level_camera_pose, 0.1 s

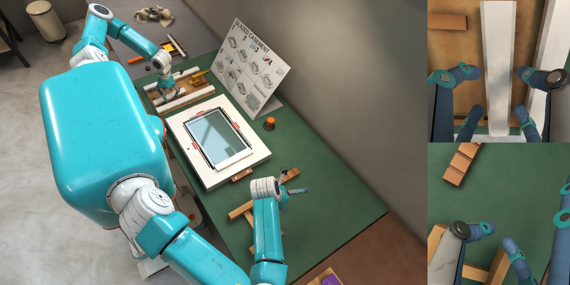R 244 848 290, 45 88 15, 28 2 -96, 16, tips 0 -14 123, 90 0 114, 0 15 123, -95 0 110. L -222 935 874, 0 100 0, 98 0 -21, 59, tips 0 36 123, 36 0 123, 0 -36 123, -36 0 123. Base. Camera 967, 0 85 53, 100 -1 0
R561712323545588515528502404016t500500500i500500500m500500500r500500500 L444734469500600500598500479059t500500500i500500500m500500500r500500500 B500500500

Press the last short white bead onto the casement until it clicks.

R561712323545588515528502404015i504500496 L444736468500600500598500479059r499500500
